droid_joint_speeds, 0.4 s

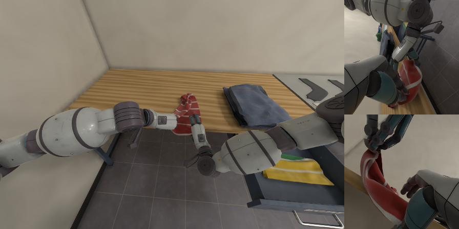R joints -65 146 41 120 -41 -95 129, 684 -74 788, 84 15 -53, 52 9 85, 89, tips 21 3 153, 30 113 155, 6 113 155. L joints 80 54 -62 136 38 -56 -19, 619 67 882, 67 7 -74, -10 100 0, 0, tips 19 -52 154, 29 -65 155, 5 -64 155. Torso joints 376. Base. Head 5 45. Camera 235 7 1329, 70 6 -71, 9 -100 0

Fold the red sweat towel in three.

[0.01, -0.01, 0.01, 0.02, 0.02, -0.01, -0.02, 0.25, 0.000, 0.000, 0.000, 0.000, 0.000, 0.000, 0.000, 0.000, 0.000, 0.00, 0.00, 0.00, 0.00, 0.00, 0.00, 0.00, 1.00, 0.000, 0.000, 0.000, 0.000, 0.000, 0.000, 0.000, 0.000, 0.000, 0.000, 0.000, 0.000, 0.000, 0.00, 0.00]
